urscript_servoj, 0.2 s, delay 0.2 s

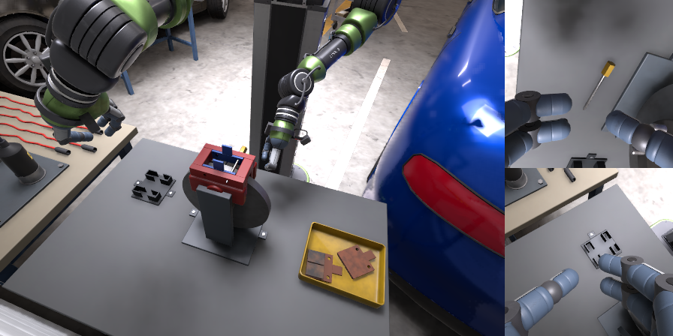R joints -13 35 61 -42 -88 -152, 640 -208 349, -36 -40 -84, -86 49 13, 17, tips 0 -18 145, 12 17 147, -12 17 147. L joints -29 -18 90 -45 -32 -103, 402 78 116, 22 -21 -95, 96 23 17, 26, tips 0 22 129, 12 -21 131, -12 -21 131. Torso joints 836. Base. Camera 913 181 675, -64 -18 -74, -31 95 3
servoj([-0.2329, 0.6187, 1.0713, -0.7342, -1.5297, -2.6550]) # right
rq_move(220) # right
set_thumb([0.000, -0.018, 0.145]) # right
set_index([0.012, 0.017, 0.147]) # right
set_middle([-0.012, 0.017, 0.147]) # right
servoj([-0.5091, -0.3165, 1.5722, -0.7792, -0.5611, -1.7962]) # left
rq_move(202) # left
set_thumb([0.000, 0.022, 0.129]) # left
set_index([0.012, -0.021, 0.131]) # left
set_middle([-0.012, -0.021, 0.131]) # left
set_torso([0.836])
set_base([0.000, 0.000, 0.0000])

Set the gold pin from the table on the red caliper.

set_thumb([0.000, -0.018, 0.144]) # right
set_middle([-0.012, 0.017, 0.146]) # right
servoj([-0.4954, -0.2077, 1.4180, -0.6038, -0.5227, -2.2556]) # left
